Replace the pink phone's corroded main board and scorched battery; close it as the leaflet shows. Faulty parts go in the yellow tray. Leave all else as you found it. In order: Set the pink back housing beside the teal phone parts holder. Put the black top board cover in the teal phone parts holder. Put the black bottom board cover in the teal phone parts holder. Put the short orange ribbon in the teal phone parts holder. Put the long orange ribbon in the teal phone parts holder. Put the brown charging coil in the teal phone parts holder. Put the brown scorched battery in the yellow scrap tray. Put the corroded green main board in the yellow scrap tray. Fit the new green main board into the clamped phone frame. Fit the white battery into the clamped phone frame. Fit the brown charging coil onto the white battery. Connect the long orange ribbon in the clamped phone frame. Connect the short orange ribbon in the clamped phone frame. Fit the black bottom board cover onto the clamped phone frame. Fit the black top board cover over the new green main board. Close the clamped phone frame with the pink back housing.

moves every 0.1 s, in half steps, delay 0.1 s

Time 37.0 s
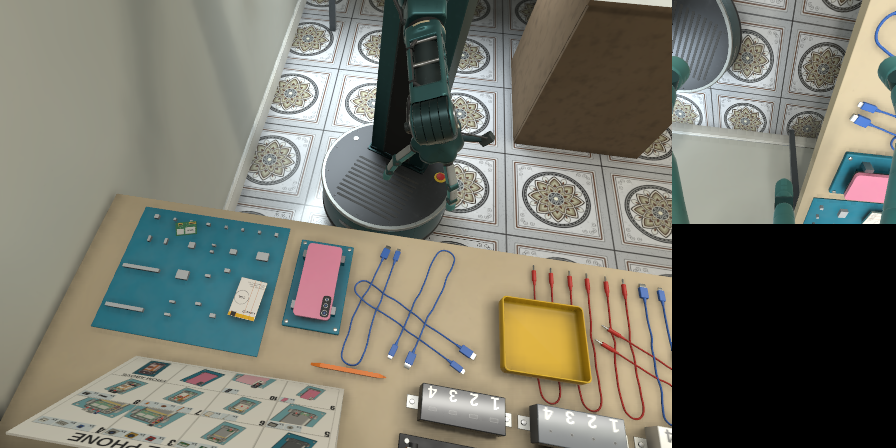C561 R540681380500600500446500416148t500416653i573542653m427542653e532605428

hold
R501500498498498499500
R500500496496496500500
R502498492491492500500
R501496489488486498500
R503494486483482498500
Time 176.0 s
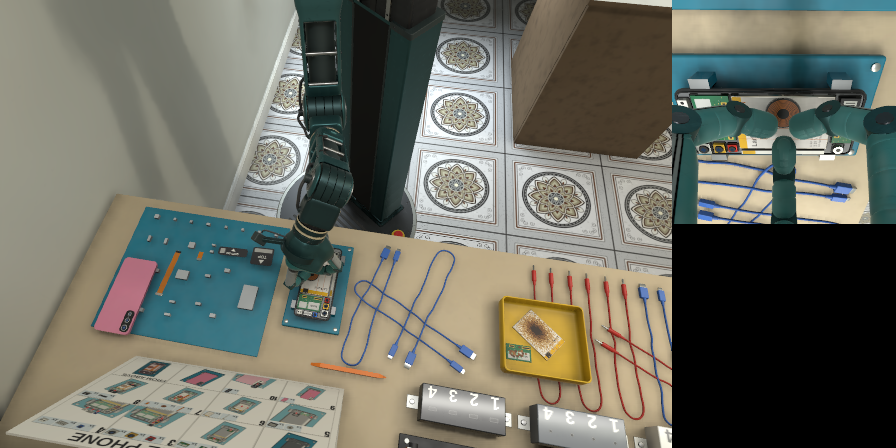C561 R478700334500600500565500576011t500485637i512507636m488507636e487664410

hold
R500500500
R500492500
R497480501
R482472504
R464472508500502500500i501501500m499501500
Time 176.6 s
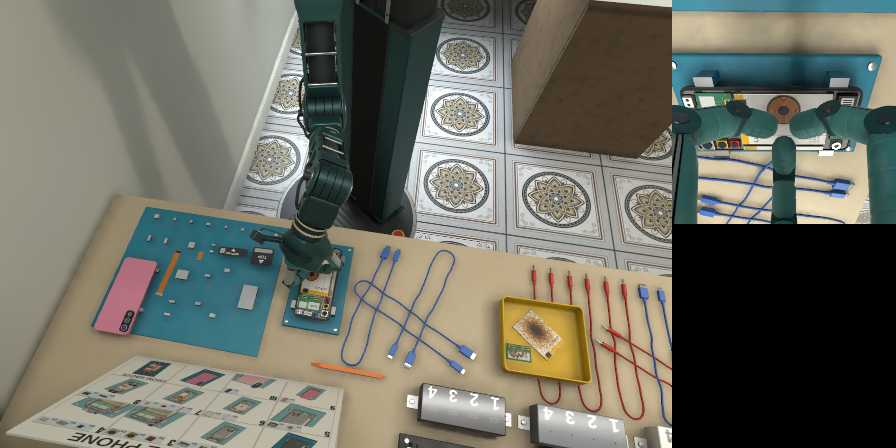C561 R478697334500600500565500576011t500485637i512507636m488507636e487663409

R439478514503508499500t500497500i503502500m496502500
R418484516504516500500
R400494520506522501500
R392502521506526501500
R390508522508530502500
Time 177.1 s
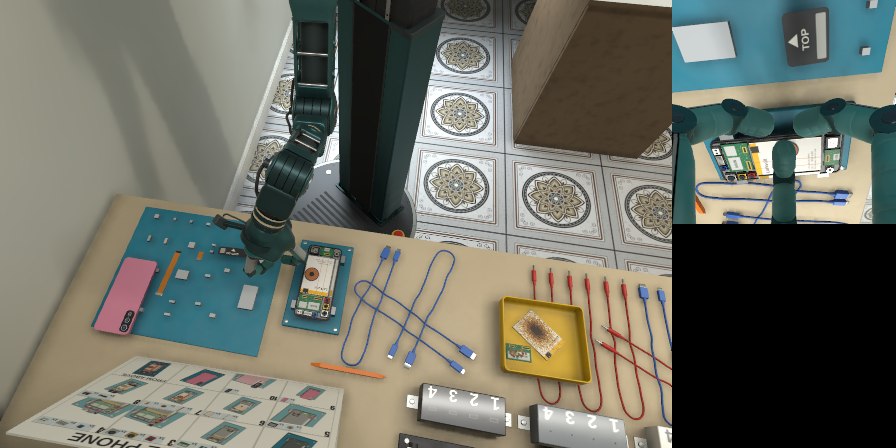C561 R458693339501600503574497567018t500483637i515509636m485509636e482663408

R390510522508530502500
R389514524508530502500
R389518524508530502500
R390522522508530502500
R390524522508530502500
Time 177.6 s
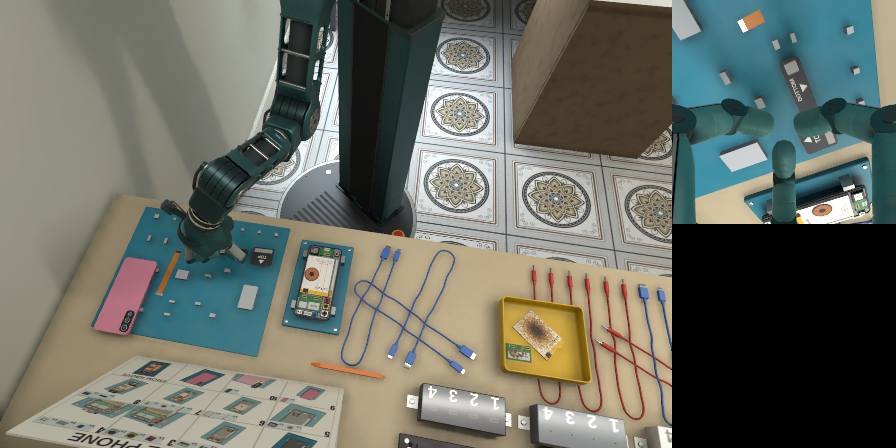C561 R430697345503599510589493545019t500483637i515509636m484509636e472660404

R398524519507526504500
R409524519505522503500
R427522514504514502500
R444520512501508503500
R462518508499504502500
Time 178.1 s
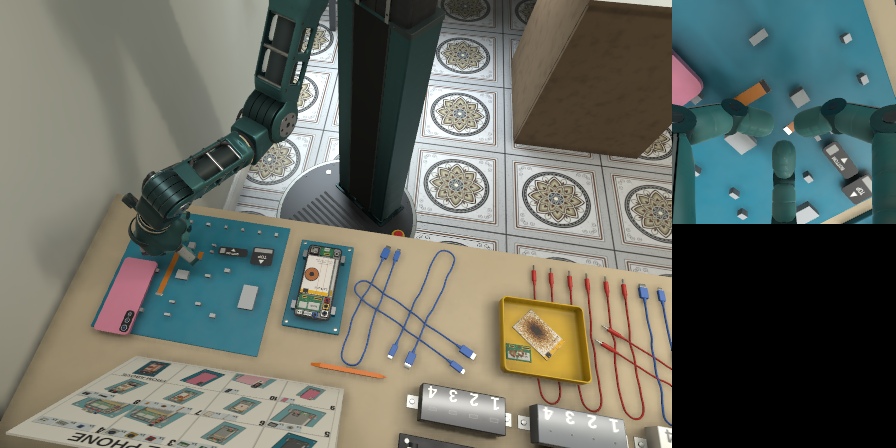C561 R407703350505599515596492527019t500483637i515509636m484509636e460655400

R475516505
R486510502
R493508501
hold
hold
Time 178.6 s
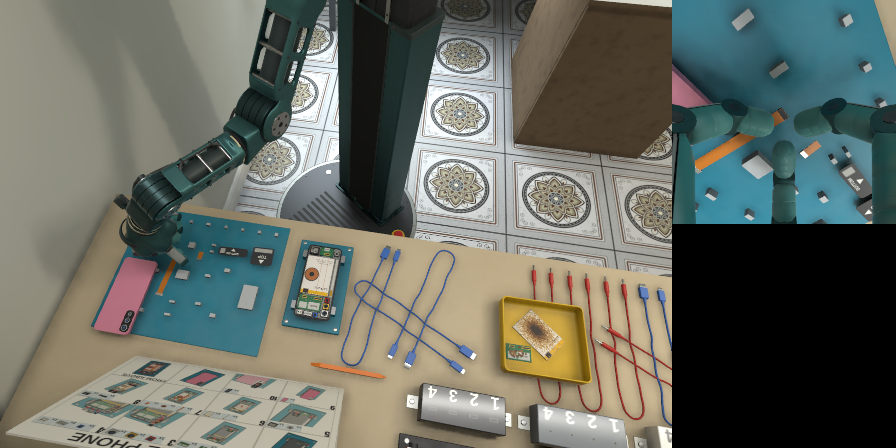C561 R402707351504599514596492525019t500483637i515509636m484509636e457654399

hold
R503504504
R503512508
R503520513502498501500
R504524513
R504522509500498500500
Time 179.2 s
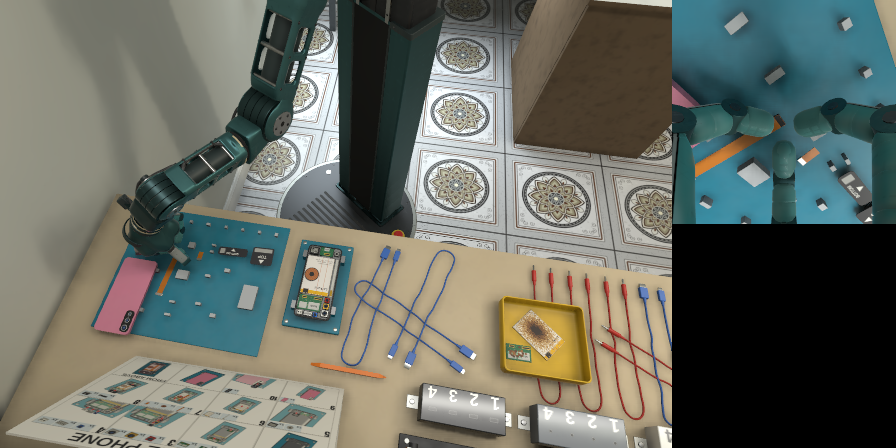C561 R402709353504599515596492526019t500483637i515509636m484509636e458655401

R503516504
R500510500
hold
R500504500t500499500
Rt500503500i498499500m502499500
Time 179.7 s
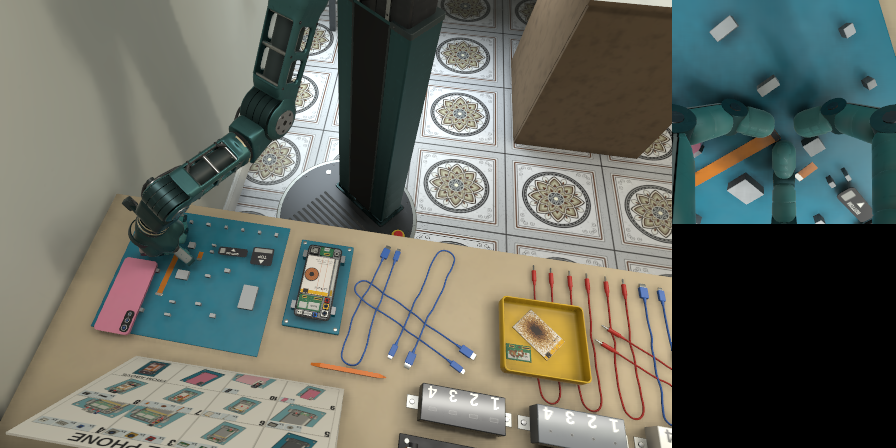C561 R403712354504599514596493527018t500483636i515509636m485509636e458656402

Rt500505500i496498500m504498500
hold
Rt500504501i496497500m504498501
Rt500499500i496497500m499500500
Ri496497500
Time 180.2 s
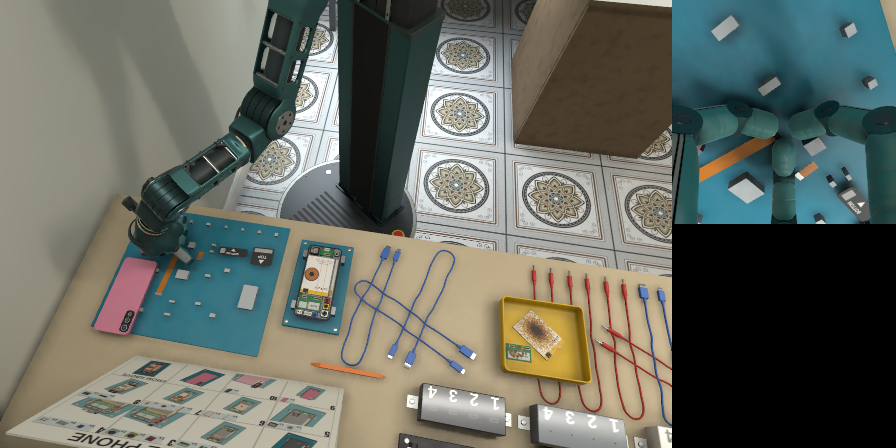C561 R402712354503599514596493527012t500486637i511506637m486508637e458656402

Ri496497500
Ri495497500
Rt500501500i499499499m501499500
Rt500504498i497498496m505497497
Rt500506496i494497493m508495495
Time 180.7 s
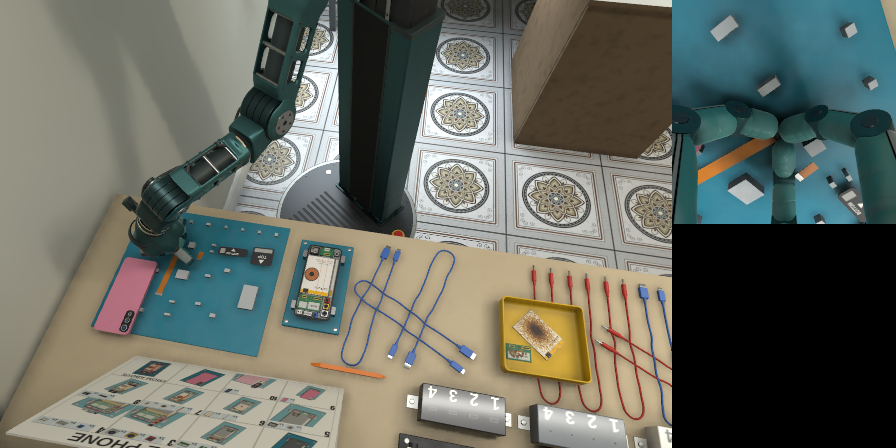C561 R403712354504599514596493527008t500486636i505503636m486508636e458656402

Rm509495494
Rt500507496
Ri498499499
hold
hold
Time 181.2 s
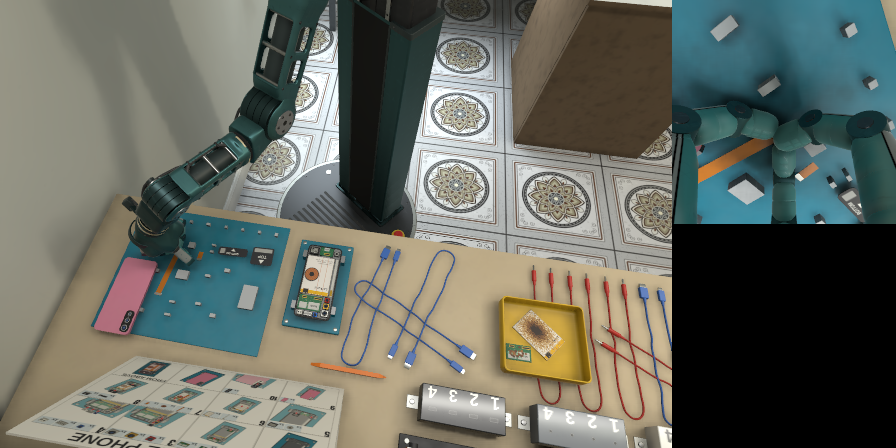C561 R403712354504599514596493527004t500486636i501500631m486508636e458656402

hold
R501500503
R501494503
R500490500
R499486497
R500482500
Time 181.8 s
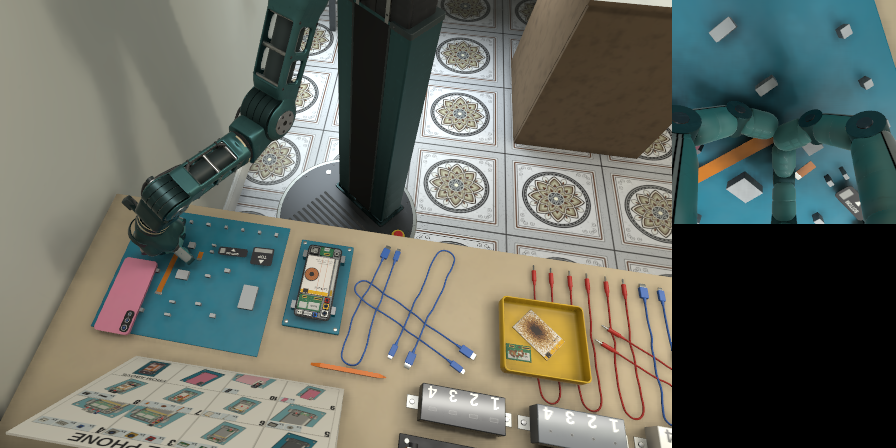C561 R403711354504599515596492527004t500486636i501500631m486508636e458656402

R500482500
R500488500
hold
hold
hold
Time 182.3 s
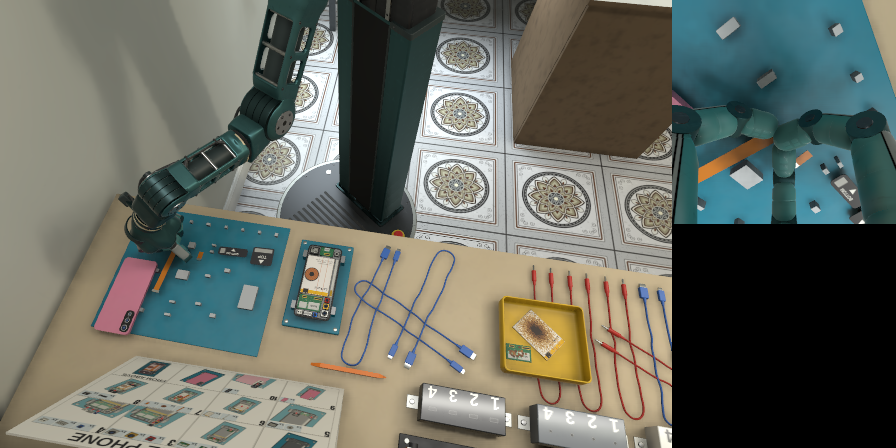C561 R403708354504599515596492527004t500486636i501500631m486508636e458656402

R506492501
R513484500
R530480498
R547478497
R564480497500498500500
R579482496
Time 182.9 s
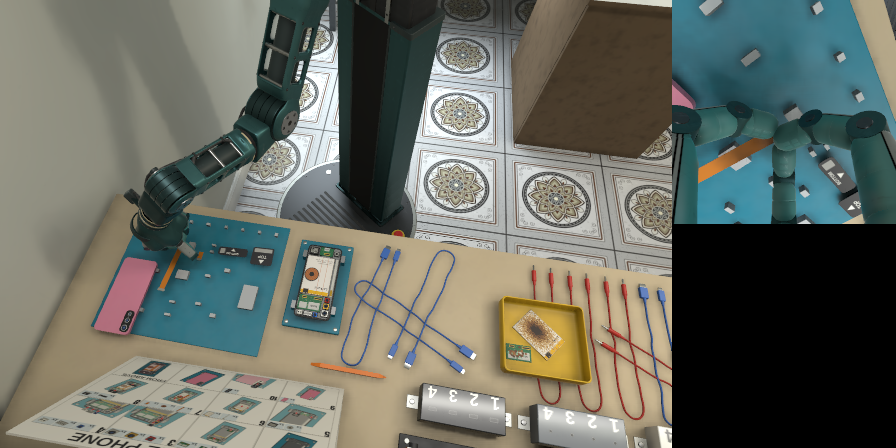C561 R408704354503599514596493527004t500486636i501500631m486508636e461657403

R593486494
R600488493
R604492495501498498500
R604494495
R602494494501498498500
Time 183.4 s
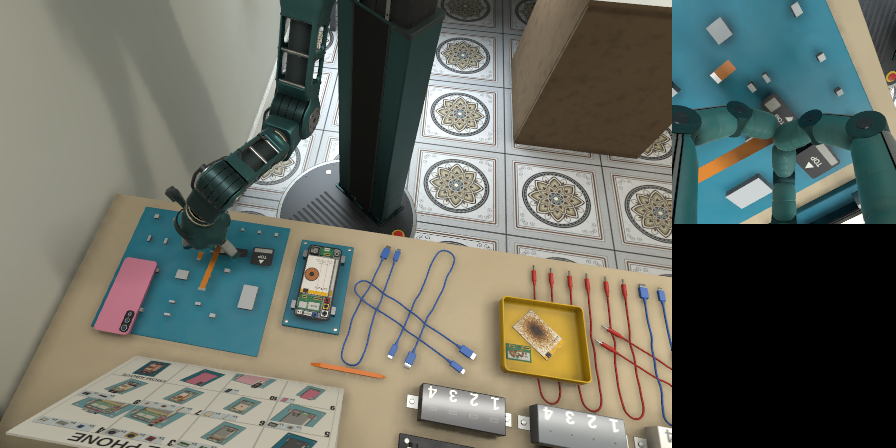C561 R432701352503599514596493528004t500486636i501500631m486508636e472661407

R602496494501498498500
R602498494501498498500
R603500492501498498500
R603502492
R602504494501498498500
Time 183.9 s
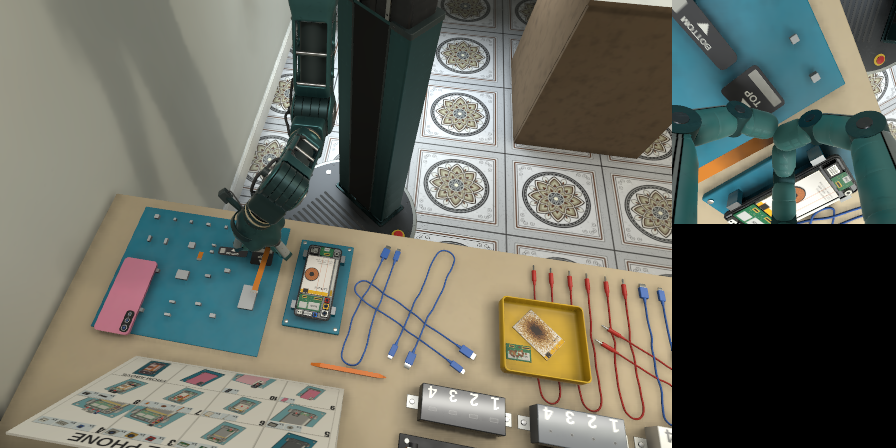C561 R458700350503599514595493530004t500486636i501500631m486508636e482663409

R592504496
R581504497501498498500t500508495m509495496
R564506497
R551508497
R535508498
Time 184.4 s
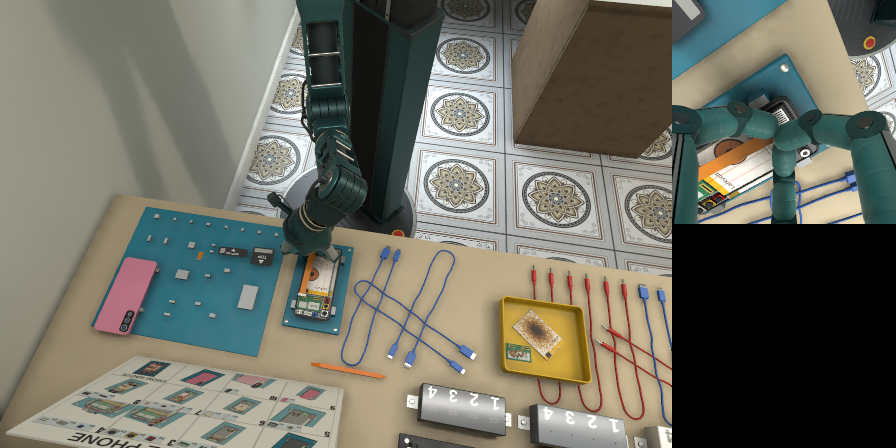C561 R481701348503599515595493531004t500486636i501500631m486508637e489663408

R523508499500500500500t500507495m509495493
R513506497
R505504498
hold
R500502500
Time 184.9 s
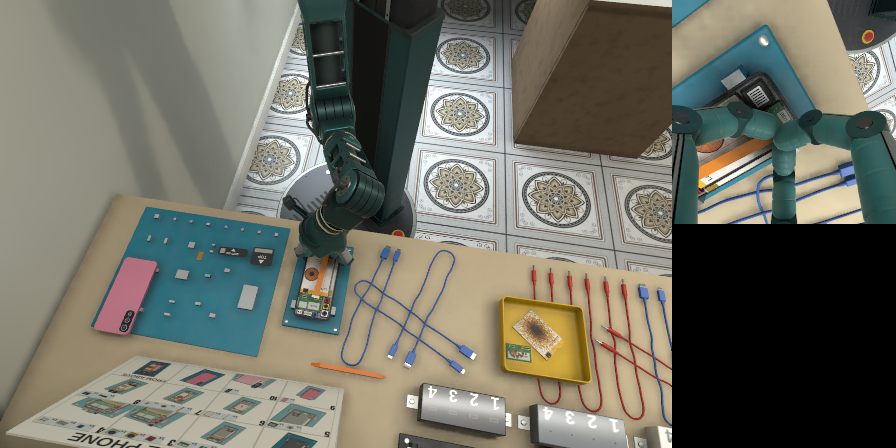C561 R487703348502599515595493531004t500486636i501500631m486508637e491662407

hold
hold
R499504502500496500500m510495492
R499510502500492500500
R500512500
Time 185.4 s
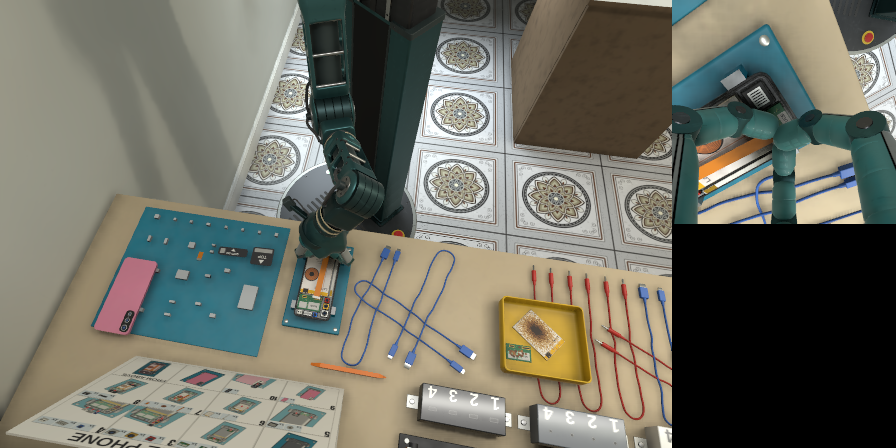C561 R487703348502599515594493533004t500486636i501500631m486508637e491663407

R500508500
R500504500
R500504500t500505497m508496495
Rt500502499i499500500m503499499
Rt500499500i501500500m499500501
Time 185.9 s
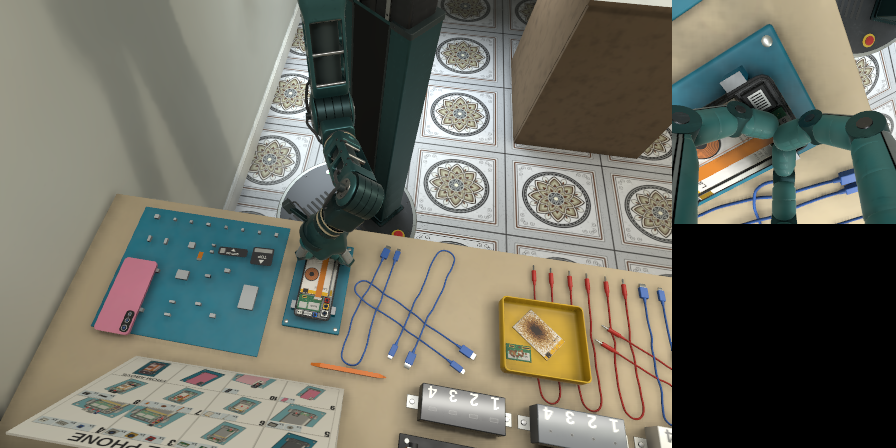C561 R487705348502599515594493535004t500486637i501500631m486508637e490663408

Ri501501500m498501501
Rt500498500i502501500
Rt500497500i503502500m496502501
Rt500496500i504502500m494503501
Rt500496500m494504501
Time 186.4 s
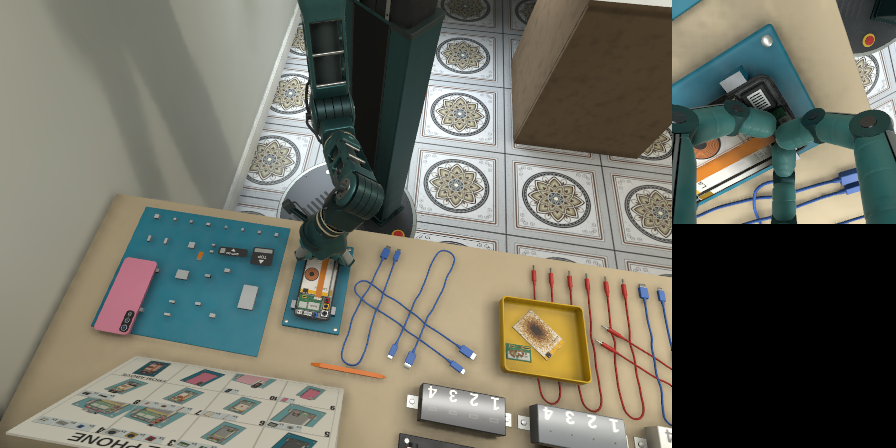C561 R487705348502599515594493535008t500484636i503502632m485509636e490663408

Rt500496500m494504501
hold
R500500500
R501494498500498500500t500498501m497502502
R500488496498496499500
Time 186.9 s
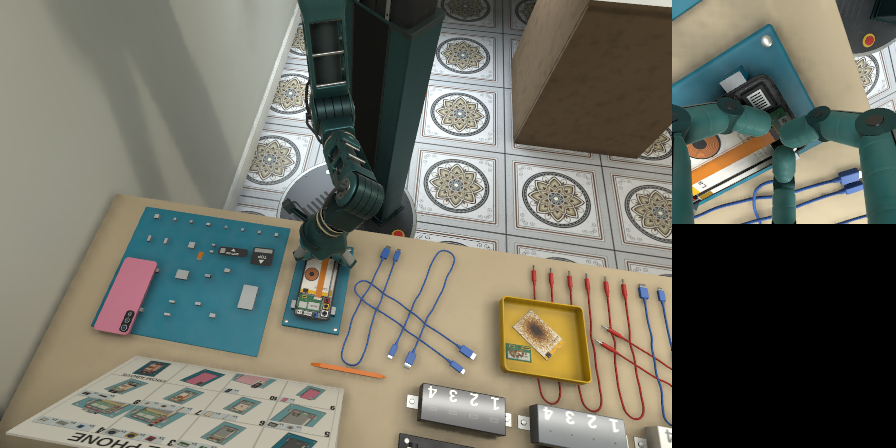C561 R487705348502599515594493535017t500480636i505503632m480512636e490663408

R502488492496492498500t500501500i503502501m501500500
R500490491495486497500t500501500i510506503m502499499
R501492489494480499500i510506504m504498499
R502492488492476498500i508505503
R502492488490472497500m503498500
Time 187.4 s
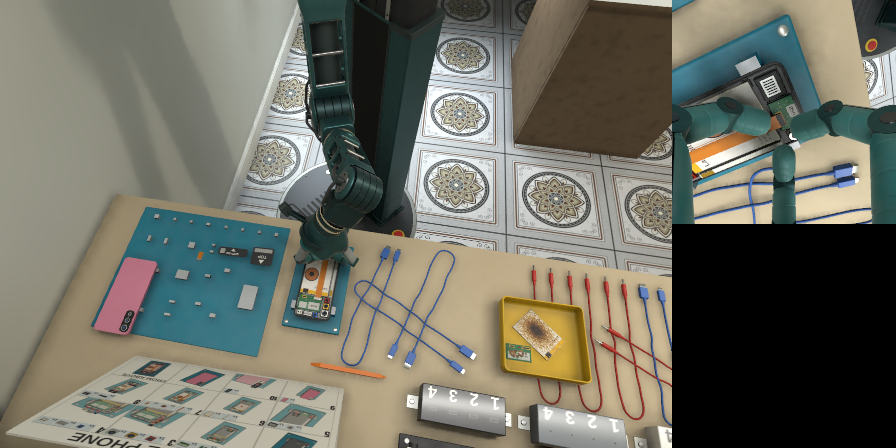C561 R487702345502599511589493546022t500480636i514508635m481511637e490663409

R500494487488470496500i502501501
R501492485488468496500
R502492483488468496500
R502492483490472497500
R503492481492478498500
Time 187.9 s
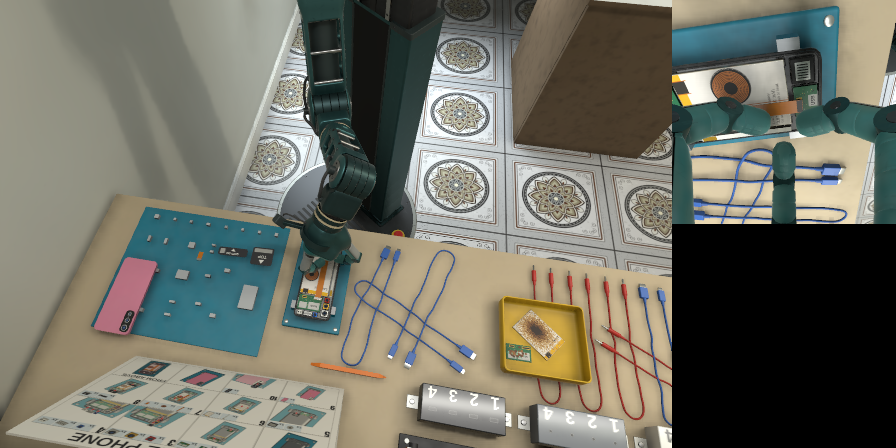C561 R487700341503600502573496569023t500480636i516510636m483510637e489664413

R501492480495486497500
R503492481496492498500
R501494485498496499500
R502496492
hold
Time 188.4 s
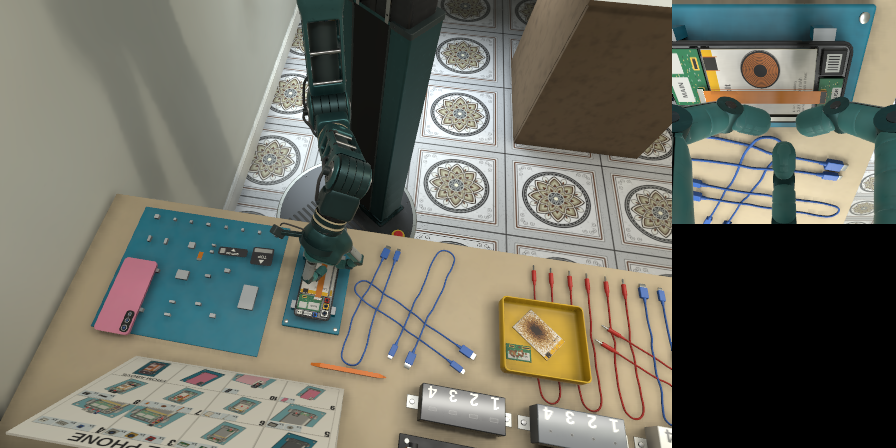C561 R488698337504600499565498576023t500480636i516510636m483510637e489664412

R500500500
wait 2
R496510491
R493520483
R492524480
R495522484
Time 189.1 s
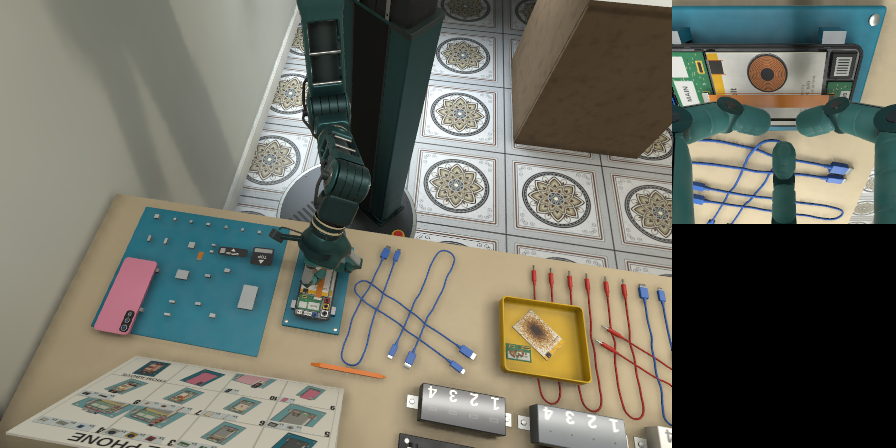C561 R487700335504600499565498576023t500480636i516510636m483510637e489664410

R497520492
R499516497
R500514500
R500514500
R499518502
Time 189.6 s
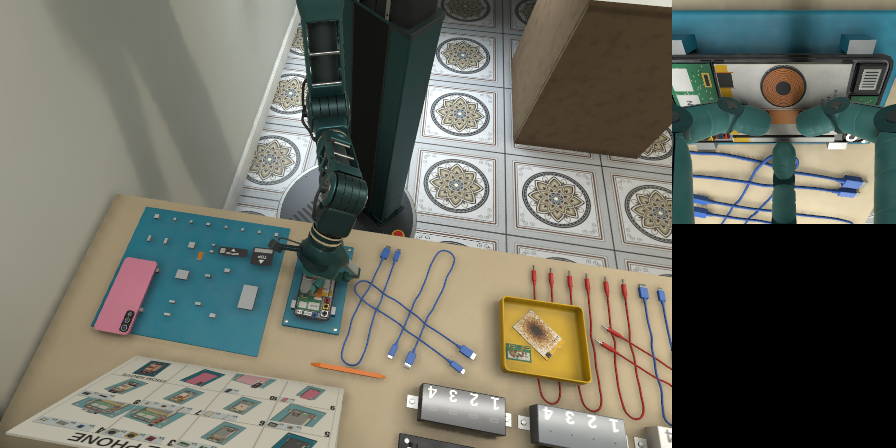C561 R486705333504600499566498576022t500480636i516510636m483510637e488663410

R501522503i501501502
Rt500499502
R501516503
R501506503t500499503i502501504
R501492503
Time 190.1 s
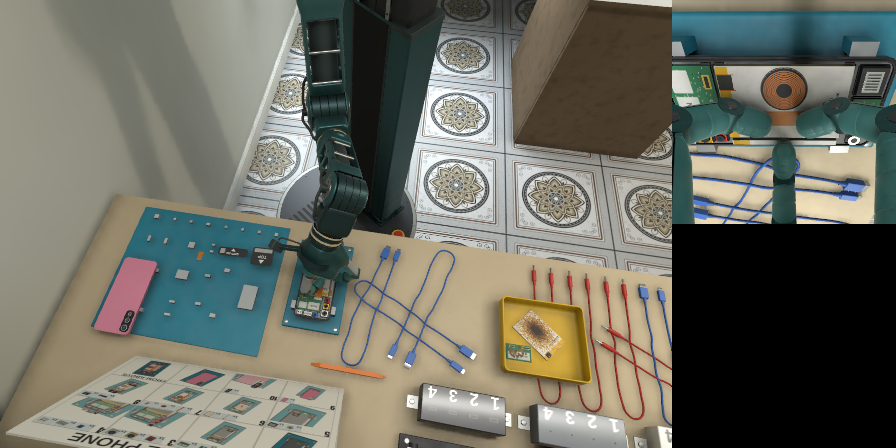C561 R486706332503600498566499575022t500481635i516509634m483510637e488663410

R501482503t500498503i502501504
R501474503
R506468514t500500499i500500499
R510470525
R509482522i499499498
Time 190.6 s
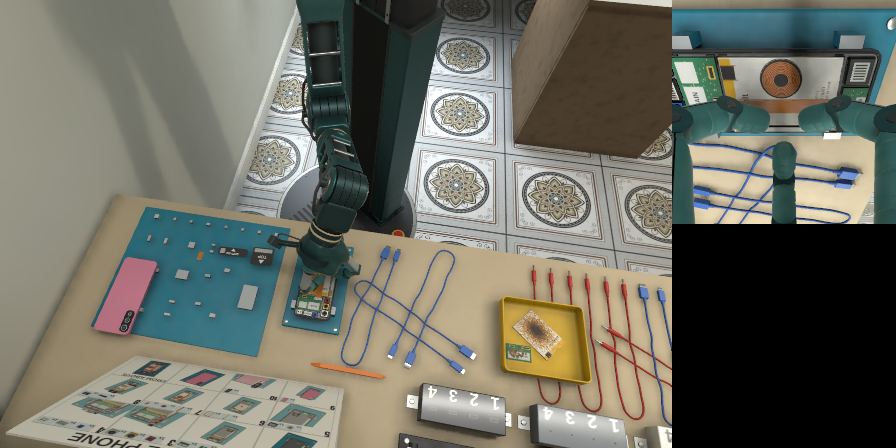C561 R487701334504600499566498575024t500479638i518510638m483510637e488663410

hold
hold
hold
R497490501
R495478502
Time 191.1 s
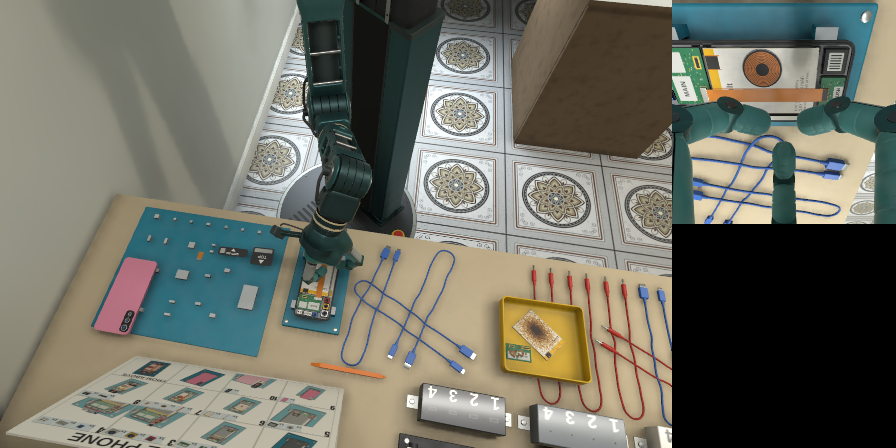C561 R488698336504600499565498576023t500480637i517510637m483510637e489664411

R479472502
R459472506502502501500t500503500i498499500m502499500
R435480509504506502500t500502499i497498498m503498498
R416488511505512503500t500502500i498499500m502499500
R401498512506516501500t500502499i497498498m503498498
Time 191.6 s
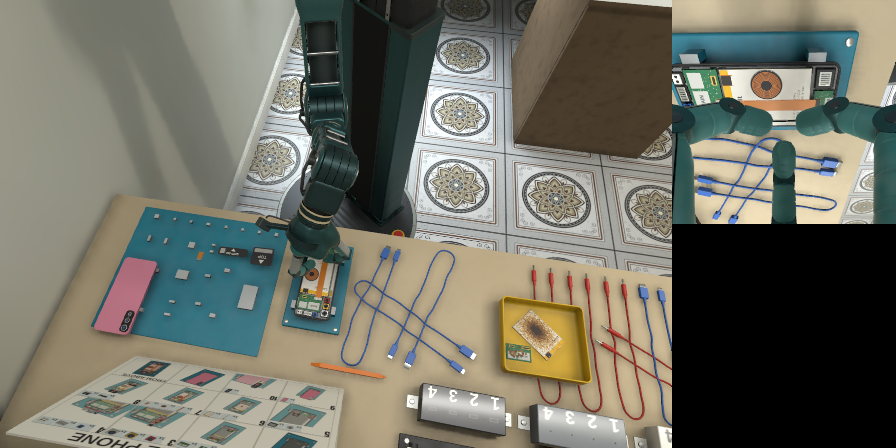C561 R480692338503600500567498574020t500482636i516509636m484509637e487664410

R396504514508520502500t500504498i495497497m506497497
R393512515509520505500t500500501i500500501m499500500
R393516515509520505500t500499501i502501502
R393520515509520505500
R393520515509522505500
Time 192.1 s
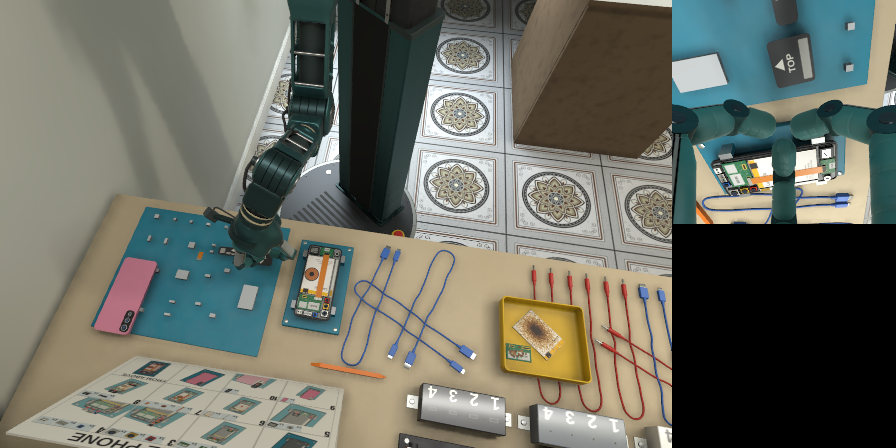C561 R454694342503600507578494562015t500483636i513508636m487508635e479663408

R395524516507520504500
R398526515507520504500
R408528513506516505500
R418526510504512505500
R437524508503508504500
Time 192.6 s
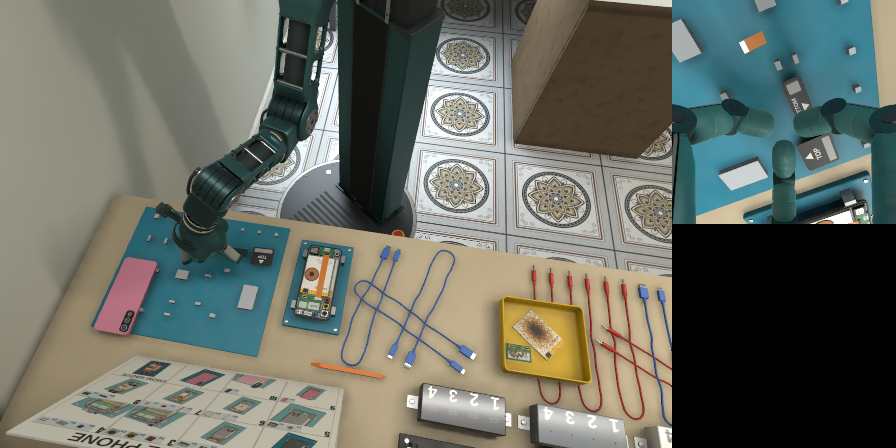C561 R427700346502599514588492547018t500483636i515509637m485509636e469660404

R452520507
R468518506501502503500
R479514502
R490510502
R496506500
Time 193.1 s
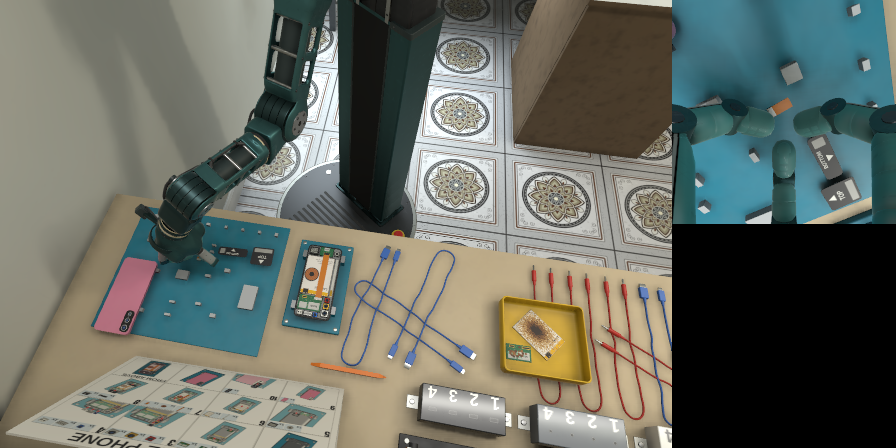C561 R415706348501599515590492543018t500483636i515509637m485509636e465658402

hold
hold
hold
R501506503500502500500
R500512504500506500500
R500518504500508500500
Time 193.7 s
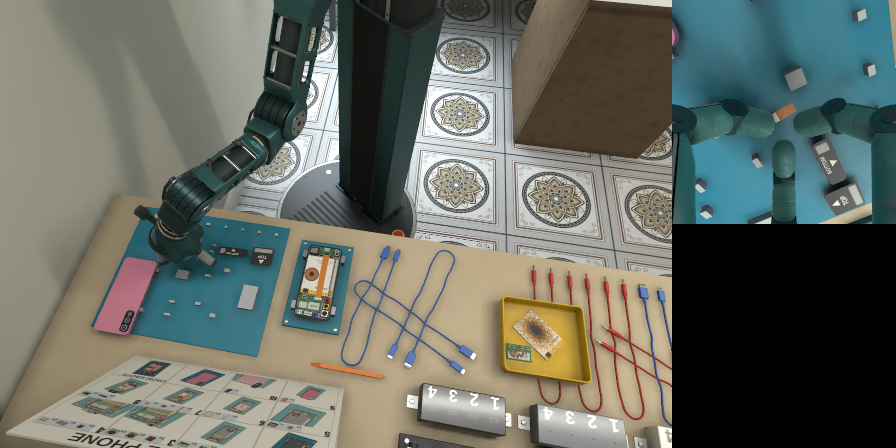C561 R415707348501599515590493542018t500483636i515509637m485509636e465658403

R500522504500510500500
R501522503500508500500
R500516500
R500510500
R500506500
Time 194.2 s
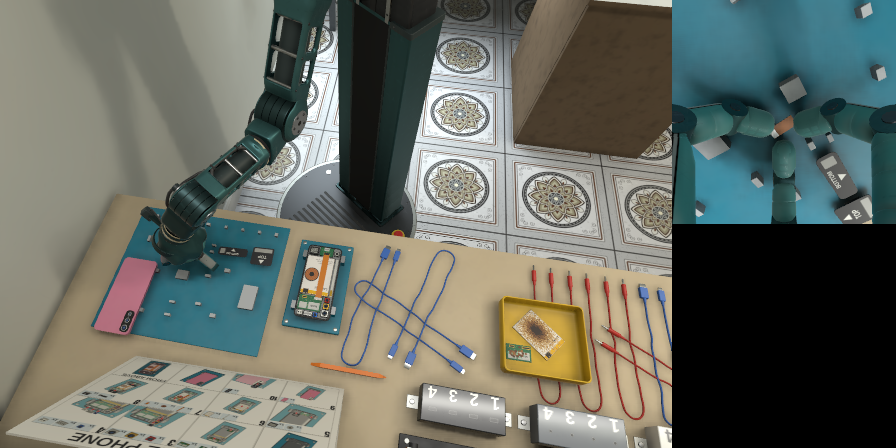C561 R415712349502599515593492536018t500483636i515509637m485509636e465658403

hold
Rm500500501
Rt500503501i498499500m502499501
Rt500505501i496497500m504498501
hold
Rt500505500i495497500m504498500
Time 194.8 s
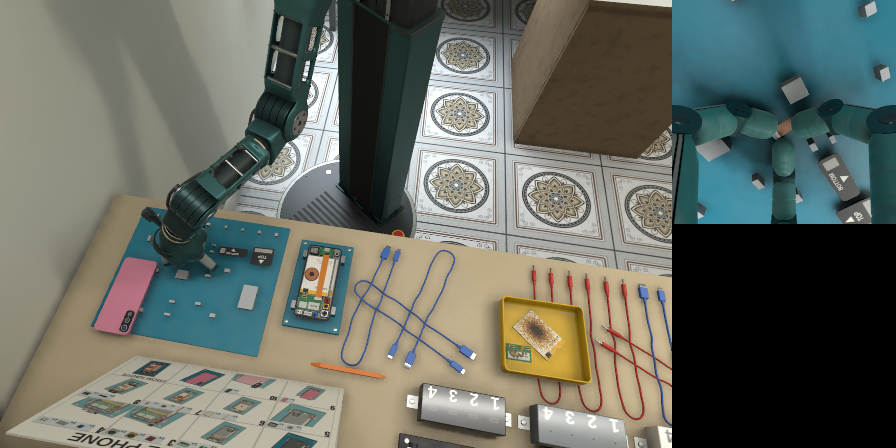C561 R415712349502599515593493537012t500486637i512507637m487507637e465658403

Rt500500499i495497500m500500499
Rm500500499
Ri495497500
Rt500501500i499499499m502499500
Rt500503499i497498497m504498498
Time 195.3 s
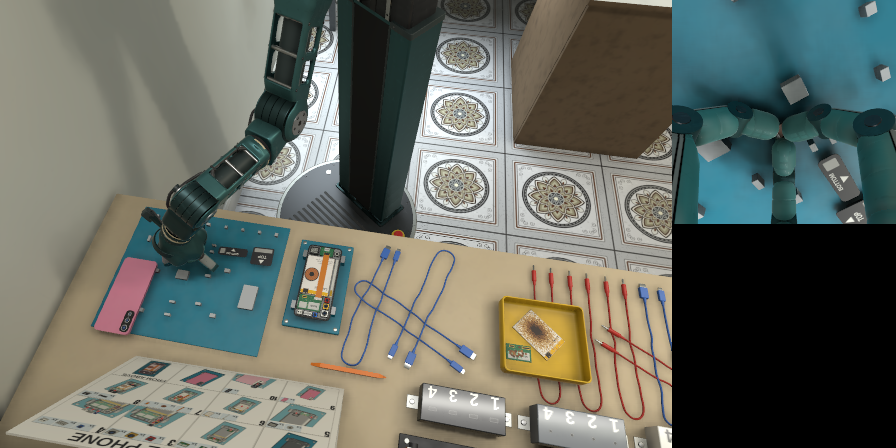C561 R415712349502599515593493537007t500487636i506504637m487508636e465658403

Rt500505498i497498496m506497497
hold
hold
hold
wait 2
R499500502
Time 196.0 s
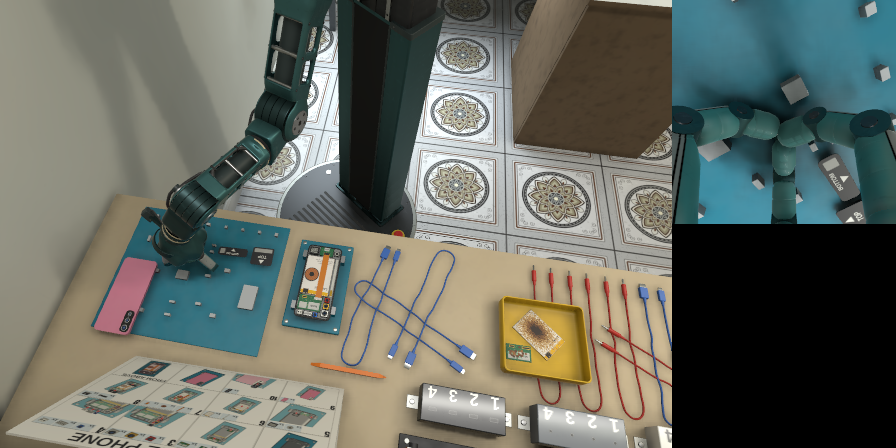C561 R415712349502599515593493537005t500487637i504502633m487508636e465658403

R499496502
R499490502
R500486500
R500484500
R501486498
